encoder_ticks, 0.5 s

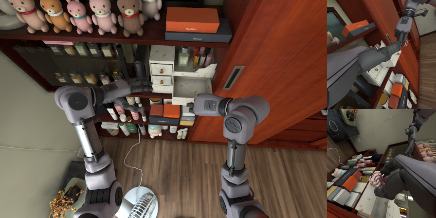R joints 15 4 131 33 -101 -69, 504 -210 1016, 57 -13 -81, 22 98 0, 34, tips 14 21 124, 23 70 125, 5 69 125, -12 42 56, -28 41 51. L joints 32 -9 106 47 -101 -34, 554 43 1047, 6 -40 -91, -40 83 -39, 55, tips 92 -65 76, 28 -129 111, 5 -141 113, -19 -136 106, -42 -113 95. Torso joints 462. Base. Head -10 61. Camera 224 -12 1557, 48 -9 -87, -18 -98 0
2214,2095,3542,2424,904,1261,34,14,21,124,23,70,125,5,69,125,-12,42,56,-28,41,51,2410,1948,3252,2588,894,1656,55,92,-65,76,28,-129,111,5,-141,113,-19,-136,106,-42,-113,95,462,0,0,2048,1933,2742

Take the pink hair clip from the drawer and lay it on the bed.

1978,2168,3564,2522,1087,1125,19,15,29,123,23,65,124,5,67,125,-12,43,56,-28,40,51,2214,2078,3443,2716,926,1681,55,92,-65,76,29,-129,111,5,-141,113,-19,-136,106,-42,-113,95,462,0,0,2048,1933,2742
